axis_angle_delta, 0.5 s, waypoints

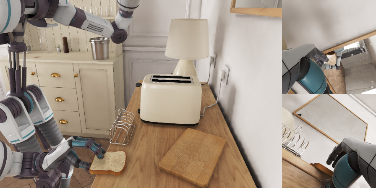R 435 -337 9, 94 -1 -33, 33 1 94, 45, tips 22 25 153, 30 91 154, 6 91 154. L 656 213 688, 39 -92 2, -88 -37 28, 119, tips 21 14 152, 30 -130 154, 6 -130 154. Camera 662 -878 484, -13 91 -38, 99 14 0

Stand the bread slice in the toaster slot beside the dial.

right position: 0.0 0.0 0.0; rotation: 0.34 0.86 -0.38 0.1; gripper: 1.1; thumb: 0.0 1.8 0.0; index: 0.0 -1.9 0.0; middle: 0.0 -1.9 0.0
left position: 0.0 0.0 0.0
